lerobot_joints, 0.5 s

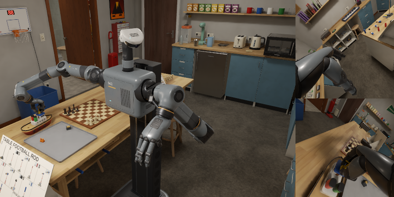R joints 26 94 -61 50 -91 93 -44, 270 -725 127, -4 -2 -100, -99 -15 4, 9, tips 17 33 123, 25 59 124, 6 58 124, -14 43 56. L joints -3 61 43 132 74 -103 20, 417 442 404, 0 0 -100, -100 0 0, 96, tips 17 13 122, 29 -106 123, 6 -107 125, -18 -107 121. Torso joints 715. Base. Camera 938 837 914, -72 -56 -42, -62 79 0
{"right_j1.pos": 25.6, "right_j2.pos": 93.6, "right_j3.pos": -61.0, "right_j4.pos": 50.3, "right_j5.pos": -90.6, "right_j6.pos": 92.9, "right_j7.pos": -44.2, "right_grip.pos": 9, "right_thumb_x.pos": 17.0, "right_thumb_y.pos": 33.2, "right_thumb_z.pos": 122.8, "right_index_x.pos": 24.6, "right_index_y.pos": 59.3, "right_index_z.pos": 124.4, "right_middle_x.pos": 5.6, "right_middle_y.pos": 58.1, "right_middle_z.pos": 124.1, "right_ring_x.pos": -13.6, "right_ring_y.pos": 43.0, "right_ring_z.pos": 56.2, "left_j1.pos": -3.4, "left_j2.pos": 61.5, "left_j3.pos": 42.7, "left_j4.pos": 131.9, "left_j5.pos": 73.6, "left_j6.pos": -103.0, "left_j7.pos": 20.2, "left_grip.pos": 100, "left_thumb_x.pos": 16.9, "left_thumb_y.pos": 12.6, "left_thumb_z.pos": 122.0, "left_index_x.pos": 29.1, "left_index_y.pos": -106.0, "left_index_z.pos": 123.5, "left_middle_x.pos": 5.6, "left_middle_y.pos": -106.9, "left_middle_z.pos": 124.6, "left_ring_x.pos": -18.0, "left_ring_y.pos": -107.0, "left_ring_z.pos": 121.0, "t1.pos": 714.8, "forward.pos": 0.0, "left.pos": 0.0, "turn_left.pos": 0.0}

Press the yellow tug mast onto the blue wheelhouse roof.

{"right_j1.pos": 25.8, "right_j2.pos": 90.7, "right_j3.pos": -61.5, "right_j4.pos": 47.1, "right_j5.pos": -91.4, "right_j6.pos": 92.0, "right_j7.pos": -45.2, "right_grip.pos": 0, "right_thumb_x.pos": 22.0, "right_thumb_y.pos": 68.2, "right_thumb_z.pos": 105.8, "right_index_x.pos": 22.6, "right_index_y.pos": 40.2, "right_index_z.pos": 116.4, "right_middle_x.pos": 5.6, "right_middle_y.pos": 41.6, "right_middle_z.pos": 115.2, "right_ring_x.pos": -13.5, "right_ring_y.pos": 43.0, "right_ring_z.pos": 56.2, "left_j1.pos": -3.5, "left_j2.pos": 61.4, "left_j3.pos": 42.7, "left_j4.pos": 131.9, "left_j5.pos": 73.6, "left_j6.pos": -102.9, "left_j7.pos": 20.2, "left_grip.pos": 100, "left_thumb_x.pos": 16.9, "left_thumb_y.pos": 12.6, "left_thumb_z.pos": 122.0, "left_index_x.pos": 29.1, "left_index_y.pos": -106.0, "left_index_z.pos": 123.5, "left_middle_x.pos": 5.6, "left_middle_y.pos": -106.9, "left_middle_z.pos": 124.6, "left_ring_x.pos": -18.0, "left_ring_y.pos": -107.0, "left_ring_z.pos": 121.0, "t1.pos": 714.0, "forward.pos": 0.0, "left.pos": 0.0, "turn_left.pos": 0.0}
